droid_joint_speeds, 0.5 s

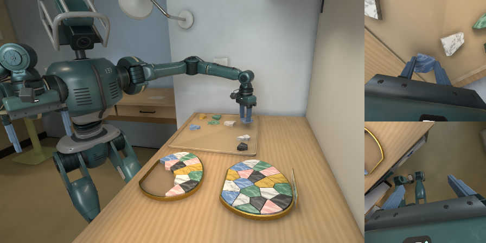R joints 114 66 -90 124 -69 102 -119, 340 -257 229, 0 0 -100, 0 -100 0, 110. L joints 99 73 -112 64 98 -79 -127, 443 596 53, 0 1 -100, -90 45 1, 46. Torso joints 331. Base. Camera 980 -355 444, -68 64 -35, 70 71 -7

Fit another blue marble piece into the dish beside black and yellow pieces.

[0.00, 0.00, 0.00, 0.00, 0.00, 0.00, 0.00, 0.00, 0.16, 0.03, -0.02, 0.78, -0.13, -0.06, 0.78, 0.62, 0.000, 0.000, 0.000, 0.000]
